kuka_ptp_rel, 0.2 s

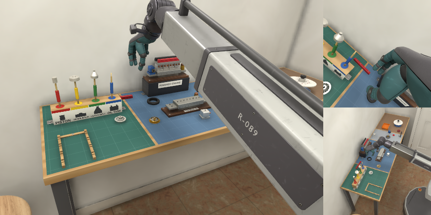R joints -13 104 192 9 -66 -11, 785 212 206, 1 4 -100, 92 40 3, 38, tips 15 21 122, 24 74 123, 6 74 123, -9 31 78, -18 32 70. Torso joints 522. Base. Camera -29 282 475, 86 -18 -48, -18 -98 4

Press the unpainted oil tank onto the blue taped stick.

PTP_REL {A1 4.28, A2 -0.12, A3 -9.2, A4 3.91, A5 -1.15, A6 -6.69}
GRIP(37.7)
